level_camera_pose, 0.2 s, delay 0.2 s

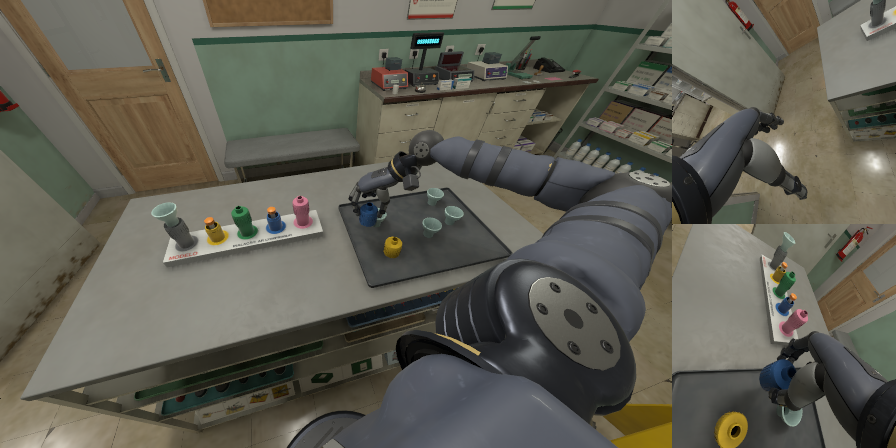R 89 436 489, 0 100 -1, -95 0 30, 42, tips 15 16 125, 24 72 126, 6 74 125, -10 41 57, -22 41 51. L -578 285 -183, 0 100 0, 65 0 -76, 96, tips 15 12 123, 21 -106 124, 4 -106 125, -13 -107 122, -28 -104 102. Base. Head -41 45. Camera 580, 0 70 71, 100 0 0
R522609372500600499405500530042t500500500i500500500m500500500r500500500l500500500 L355571204500600500565500424096t500500500i500500500m500500500r500500500l500500500 B500500500 E500500

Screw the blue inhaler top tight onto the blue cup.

R498603377500600500401500515026t500511499i500494499m500495499r499502498l500501500
